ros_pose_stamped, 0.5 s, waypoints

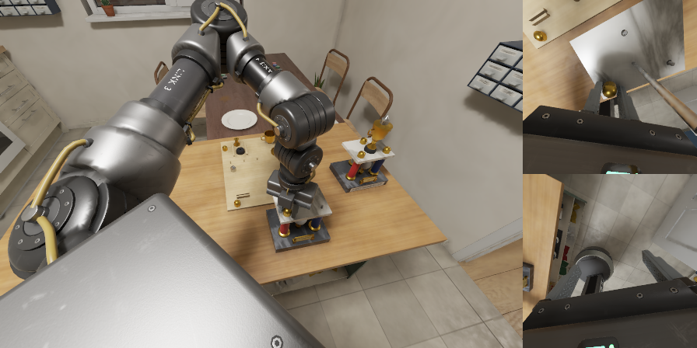R 527 -352 265, 0 0 -100, 0 -100 0, 110. L 380 189 163, 0 0 -100, 26 -97 0, 28. Base. Head 41 48. Camera 110 51 637, 51 44 -74, 65 -76 0
right_pose: {position: {x: 0.5273, y: -0.3521, z: 0.2648}, orientation: {x: -1.000, y: 0.000, z: 0.000, w: 0.000}}
right_gripper: {position: 0.1100}
left_pose: {position: {x: 0.3803, y: 0.1889, z: 0.1626}, orientation: {x: 0.991, y: 0.132, z: -0.001, w: 0.002}}
left_gripper: {position: 0.0278}
base: {forward: 0.0000, left: 0.0000, turn_left: 0.000}
head: {pan: 0.711, tilt: 0.834}

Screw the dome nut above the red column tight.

right_pose: {position: {x: 0.5273, y: -0.3517, z: 0.2650}, orientation: {x: -1.000, y: 0.000, z: 0.000, w: 0.000}}
left_pose: {position: {x: 0.3802, y: 0.1891, z: 0.1623}, orientation: {x: 0.993, y: -0.120, z: -0.002, w: 0.001}}
left_gripper: {position: 0.0168}
